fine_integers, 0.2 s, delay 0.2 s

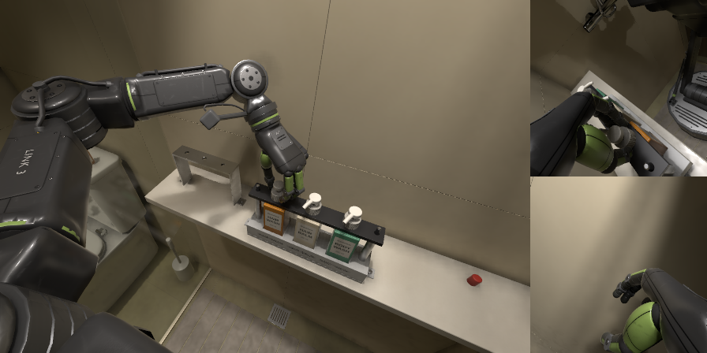R 435 -166 691, 26 5 -96, 95 16 26, 52, tips 15 13 124, 24 81 126, 6 80 125, -10 40 66, -21 39 59. L 421 152 167, 0 0 -100, 37 93 0, 24, tips 15 -26 125, 24 -66 126, 6 -65 125, -10 -43 56, -22 -42 51. Base. Head 25 44. Camera 97 35 536, 66 30 -69, 42 -91 0
43517,-16568,69093,19048,22597,3066,5233,1472,1320,12419,2391,8077,12575,641,8028,12535,-999,4036,6618,-2117,3933,5943,42084,15198,16690,-5832,-30838,45,2400,1478,-2639,12479,2407,-6577,12555,611,-6501,12530,-1000,-4333,5557,-2198,-4207,5072,0,0,0,4319,7616

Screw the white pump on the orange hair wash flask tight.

43609,-16563,69054,19047,22597,3054,5242,1477,1327,12421,2389,8073,12577,637,8071,12530,-1001,4035,6616,-2172,3943,5903,42191,15215,16610,-5872,-30858,46,4157,1547,-1789,12481,2420,-7525,12557,613,-7489,12501,-1000,-4183,5957,-2148,-4057,5372,5,-18,-2,4295,7622
